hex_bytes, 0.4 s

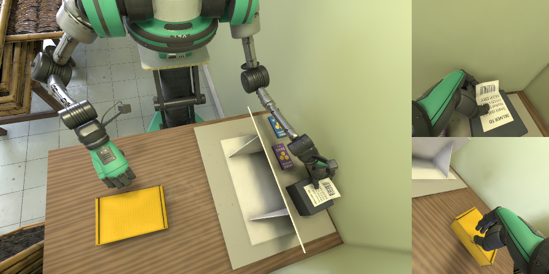R -167 602 134, 10 99 -14, 57 -17 -81, 10, tips 15 34 124, 21 59 125, 4 59 125, -12 60 122, -27 62 110. L 525 662 131, 25 73 -64, -93 -1 -37, 23, tips 16 -19 124, 15 -71 126, 6 -43 74, -10 -40 66, -21 -39 60. Base. Camera 1606, 11 91 41, 99 -12 0

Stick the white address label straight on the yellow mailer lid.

800800800800800800E428008008008008008008008008008008008008008008008097DA8088857A887CDC88017CF80180181D801800800800800800800800800800800800800
